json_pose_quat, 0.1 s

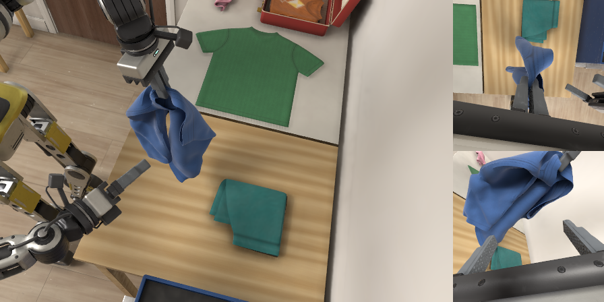R 514 -137 1129, 44 89 -13, 42 -8 90, 110. L 536 10 1238, 26 0 -97, -17 -98 -5, 4. Base. Camera 729 -440 1836, -5 50 -86, 97 23 8
{"right": {"position": [0.514, -0.137, 1.129], "rotation": [0.011, 0.322, 0.678, 0.660], "gripper": 0.110}, "left": {"position": [0.536, 0.010, 1.238], "rotation": [0.012, -0.987, 0.087, -0.132], "gripper": 0.004}, "base": [0.000, 0.000, 0.000]}

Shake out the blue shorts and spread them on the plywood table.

{"right": {"position": [0.520, -0.130, 1.129], "rotation": [-0.073, 0.418, 0.620, 0.660]}, "left": {"position": [0.536, 0.010, 1.239], "rotation": [0.012, -0.987, 0.086, -0.132], "gripper": 0.000}}
